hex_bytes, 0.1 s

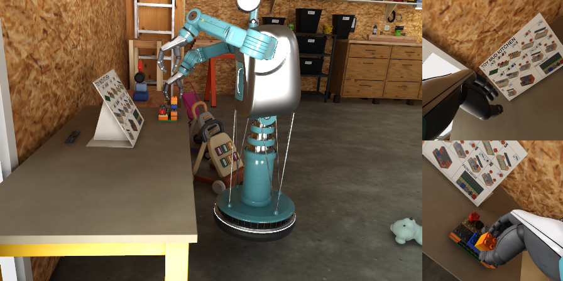R -181 388 1932, 10 99 1, -99 11 -10, 46, tips 15 16 124, 21 78 125, 4 77 125. L -161 185 1491, 0 100 0, 98 0 19, 20, tips 15 -30 124, 21 -64 125, 4 -65 126. Base. Camera 1223, 1 31 95, 100 -5 0

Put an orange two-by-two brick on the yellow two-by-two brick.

8008008008008008009078008327FC8057E27F78027DB800800800800800800800CAE800800800800800800800800800800800800
